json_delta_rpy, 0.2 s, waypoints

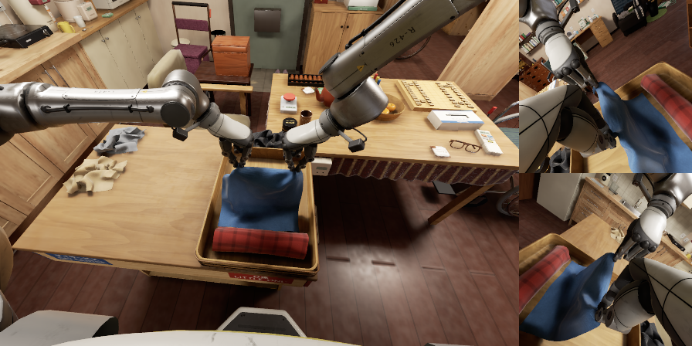R 521 -66 193, 0 0 -100, 9 100 0, 0, tips 17 41 134, 18 55 135, 7 49 68, -11 47 60. L 525 90 193, -1 0 -100, -5 100 0, 0, tips 17 -42 135, 18 -56 136, 7 -49 67, -11 -46 60. Base. Camera 133 6 637, 63 4 -78, 7 -100 0

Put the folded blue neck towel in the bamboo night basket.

{"right": {"position": {"x": 8.4, "y": 0.2, "z": -10.9}, "rotation": {"roll": 0.0, "pitch": -0.2, "yaw": -0.1}, "thumb": {"thumb_x": 4.5, "thumb_y": 37.9, "thumb_z": -19.5}, "index": {"index_x": 6.8, "index_y": -35.5, "index_z": -21.4}, "middle": {"middle_x": 0.0, "middle_y": -0.8, "middle_z": 0.1}, "ring": {"ring_x": 0.0, "ring_y": 0.1, "ring_z": 0.0}}, "left": {"position": {"x": 8.5, "y": 0.2, "z": -11.0}, "rotation": {"roll": 0.0, "pitch": -0.2, "yaw": 0.1}, "thumb": {"thumb_x": 5.0, "thumb_y": -40.1, "thumb_z": -21.0}, "index": {"index_x": 7.9, "index_y": 37.2, "index_z": -21.9}, "middle": {"middle_x": 0.0, "middle_y": 0.0, "middle_z": -0.1}, "ring": {"ring_x": 0.0, "ring_y": 0.0, "ring_z": -0.1}}, "base": {"forward": 0.0, "left": 0.2, "turn_left": 0.0}}
